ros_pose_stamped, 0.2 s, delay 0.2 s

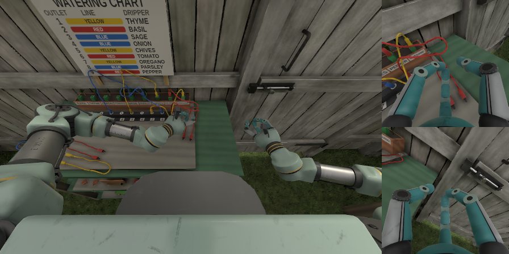R 480 -303 161, 97 10 -23, 10 -99 0, 17, tips 0 -34 146, 8 4 147, -7 3 146. L 527 16 146, 78 -51 -37, -39 -85 34, 17, tips 0 33 147, 8 -4 147, -6 -3 146. Base. Head 0 53. Camera 99 -2 632, 60 0 -80, 0 -100 0
right_pose: {position: {x: 0.4801, y: -0.3033, z: 0.1611}, orientation: {x: -0.782, y: -0.039, z: -0.622, w: 0.032}}
right_gripper: {position: 0.0173}
right_thumb: {thumb_x: 0.0000, thumb_y: -0.0338, thumb_z: 0.1464}
right_index: {index_x: 0.0079, index_y: 0.0043, index_z: 0.1470}
right_middle: {middle_x: -0.0065, middle_y: 0.0029, middle_z: 0.1456}
left_pose: {position: {x: 0.5274, y: 0.0164, z: 0.1456}, orientation: {x: 0.824, y: -0.081, z: 0.497, w: 0.258}}
left_gripper: {position: 0.0167}
left_thumb: {thumb_x: 0.0000, thumb_y: 0.0334, thumb_z: 0.1467}
left_index: {index_x: 0.0077, index_y: -0.0036, index_z: 0.1470}
left_middle: {middle_x: -0.0063, middle_y: -0.0033, middle_z: 0.1456}
base: {forward: 0.0000, left: 0.0000, turn_left: 0.000}
head: {pan: -0.002, tilt: 0.921}

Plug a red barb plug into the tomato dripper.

right_pose: {position: {x: 0.4802, y: -0.3030, z: 0.1611}, orientation: {x: -0.782, y: -0.039, z: -0.622, w: 0.031}}
right_gripper: {position: 0.0165}
right_thumb: {thumb_x: 0.0000, thumb_y: -0.0337, thumb_z: 0.1464}
right_index: {index_x: 0.0069, index_y: 0.0042, index_z: 0.1463}
right_middle: {middle_x: -0.0057, middle_y: 0.0026, middle_z: 0.1458}
left_pose: {position: {x: 0.5374, y: 0.0208, z: 0.1333}, orientation: {x: 0.771, y: 0.091, z: 0.366, w: 0.514}}
left_gripper: {position: 0.0154}
left_thumb: {thumb_x: 0.0000, thumb_y: 0.0335, thumb_z: 0.1467}
left_index: {index_x: 0.0065, index_y: -0.0032, index_z: 0.1463}
left_middle: {middle_x: -0.0048, middle_y: -0.0029, middle_z: 0.1458}
base: {forward: 0.0000, left: 0.0001, turn_left: 0.000}
head: {pan: 0.000, tilt: 0.920}
